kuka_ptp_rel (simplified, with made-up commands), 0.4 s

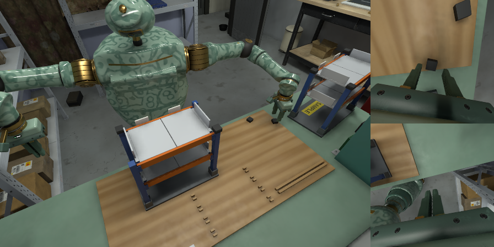R joints 141 76 -115 116 -118 125 -19, 392 -379 292, 0 0 -100, 25 -97 0, 4. L joints 116 119 -118 97 -128 94 -141, 215 643 59, 0 0 -100, -100 8 0, 47. Torso joints 302. Base. Camera 883 43 813, -69 11 -71, 20 98 -5

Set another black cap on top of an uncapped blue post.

R: PTP_REL {A1 0.00, A2 -0.08, A3 0.01, A4 0.02, A5 0.04, A6 -0.01, A7 0.09}
R: GRIP(7.1)
L: PTP_REL {A1 0.83, A2 -0.34, A3 -2.34, A4 -0.78, A5 0.50, A6 -2.07, A7 0.85}
